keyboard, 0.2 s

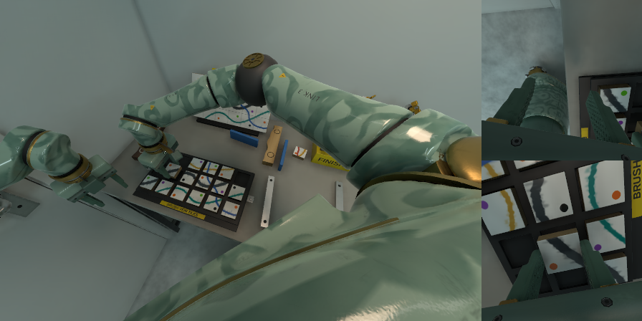R -240 473 291, -1 100 -1, -33 -1 -94, 45. L -386 451 191, 1 100 -1, 59 0 81, 64. Base. Head -30 55. Camera 524, 0 82 57, 100 0 0

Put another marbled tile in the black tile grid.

R> a1 f1 x10
